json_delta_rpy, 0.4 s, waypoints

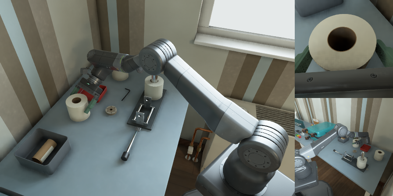R 753 279 820, -14 81 -57, 98 17 0, 110. Camera 15 536 1530, 54 -51 -67, -66 -75 4

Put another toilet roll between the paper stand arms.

{"arm": {"position": {"x": -1.9, "y": 8.2, "z": -10.0}, "rotation": {"roll": 0.0, "pitch": -0.1, "yaw": 0.0}}}
